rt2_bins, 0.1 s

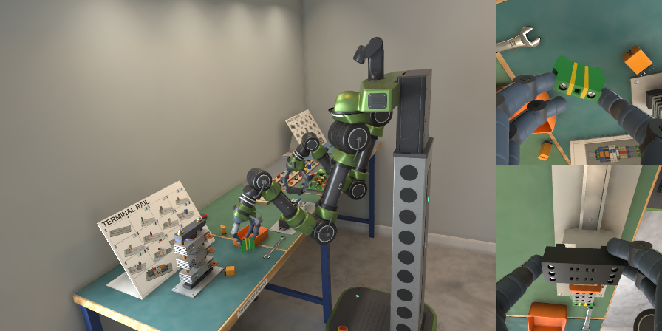R 385 64 122, -2 18 -98, -99 -15 -1, 62, tips 0 -40 145, 12 34 146, -12 44 147. L 382 543 111, 14 -9 -99, 37 93 -4, 31, tips 0 25 146, 12 -29 147, -12 -18 145. Base. Camera -297 1544 779, 51 -81 -31, -86 -50 -10

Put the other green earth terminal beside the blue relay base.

0 125 127 127 131 128 127 160 128 130 127 128 127 128 128 126 128 128 128 128 128 128 128 224 128 128 128 128 129 127 128 128 128 128 128 128
